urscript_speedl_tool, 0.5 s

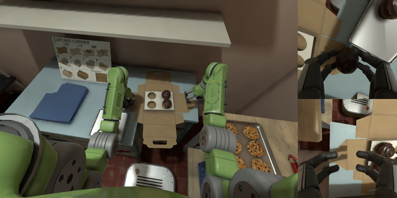R 275 658 411, -14 99 0, -99 -14 0, 40, tips 18 -28 130, 18 28 131, -18 28 130, -18 -28 130. L -144 678 403, -1 100 -1, -95 -1 -32, 47, tips 19 31 146, 18 -32 146, -18 -32 146, -18 32 146. Base. Head 8 57. Camera 751, 0 84 54, 100 0 0

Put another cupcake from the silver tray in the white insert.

speedl(in_tool([0.000, -0.001, 0.000, 0.00, 0.00, 0.00]), a=5) # right
rq_move(174) # right
set_thumb([0.000, 0.000, 0.000]) # right
set_index([0.000, 0.000, 0.000]) # right
set_middle([0.000, 0.000, 0.000]) # right
set_ring([0.000, 0.000, 0.000]) # right
speedl(in_tool([-0.039, -0.193, -0.002, 0.01, -0.01, 0.36]), a=5) # left
rq_move(190) # left
set_thumb([0.000, 0.000, 0.000]) # left
set_index([0.000, 0.000, 0.000]) # left
set_middle([0.000, 0.000, 0.000]) # left
set_ring([0.000, 0.000, 0.000]) # left
set_base([0.000, 0.000, 0.000])
set_head([0.00, 0.00])
